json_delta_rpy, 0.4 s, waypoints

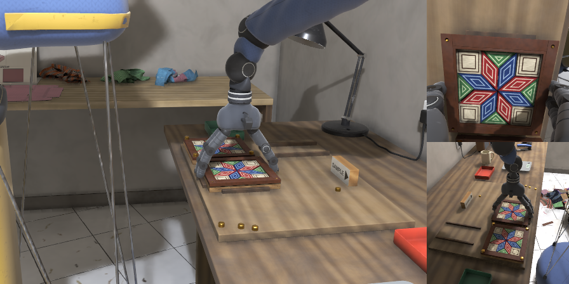R 477 64 43, 0 -1 -100, -99 16 0, 152, tips 0 -101 171, 15 98 173, -15 99 174. Camera 3 -1044 497, 33 89 -30, 94 -34 3

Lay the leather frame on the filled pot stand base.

{"arm": {"position": {"x": 0.4, "y": 0.1, "z": -3.0}, "rotation": {"roll": 0.0, "pitch": -0.1, "yaw": 0.0}, "thumb": {"thumb_x": 0.0, "thumb_y": 4.0, "thumb_z": 2.0}, "index": {"index_x": 0.0, "index_y": -3.0, "index_z": 2.0}, "middle": {"middle_x": 0.0, "middle_y": -2.9, "middle_z": 2.0}}}
